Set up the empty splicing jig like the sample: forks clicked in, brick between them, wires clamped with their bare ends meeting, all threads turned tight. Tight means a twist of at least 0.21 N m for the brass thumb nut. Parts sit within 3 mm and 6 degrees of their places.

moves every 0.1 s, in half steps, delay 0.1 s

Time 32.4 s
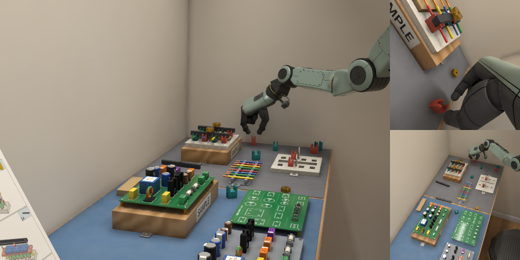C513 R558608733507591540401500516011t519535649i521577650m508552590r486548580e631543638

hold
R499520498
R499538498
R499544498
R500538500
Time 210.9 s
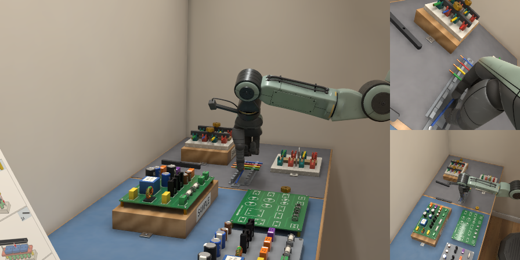C513 R536608618497599485518515597010t520539648i521583652m508553590r487548579e621555585

R493506482i505465487
Ri506466487
Ri506466486
Ri506466486
Ri501465485
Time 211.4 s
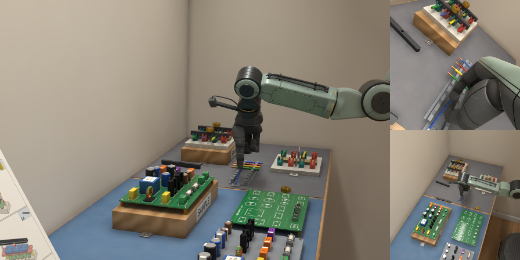C513 R536607619497599485519515597007t520539648i528577651m508553590r487548579e621555585

hold
hold
Ri503467486
hold
hold
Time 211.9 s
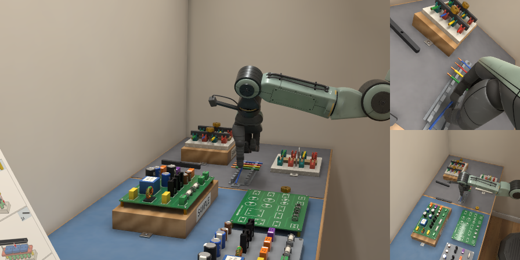C513 R536607619497599486519515597006t520539648i521575650m508553590r487548579e620555585

R494518481
R494520487i506468487
R496524490
R496524490
R496528490i505473488
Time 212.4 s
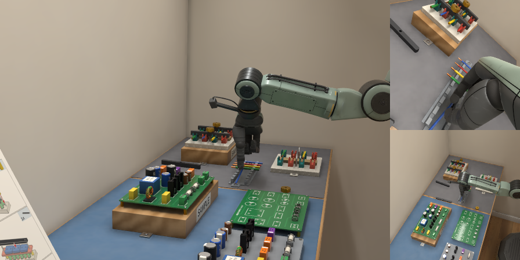C513 R536609621497599485518515597004t520539648i521570649m508553590r487548579e621555586

R495528488
R497526487i505475489
R495522488i504476489
R496516490i504476490
R498510494i502477490
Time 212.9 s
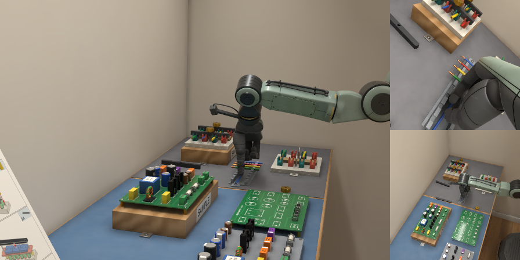C513 R537614623498599484518516597003t520539648i528569649m508553590r487548579e622556587

R494506502i495498499
R502502514i496518507
R507494520500506500500t500502500i496521508
R510490521500514500500i497517505
R509490513500520500500i499508502
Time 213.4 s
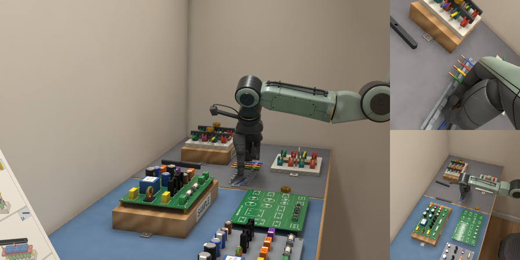C513 R537614625497599483521517596003t520538648i522568649m508553590r487548579e622556588

R505492506500522500500
R501494502500514500500
R500498500
hold
hold
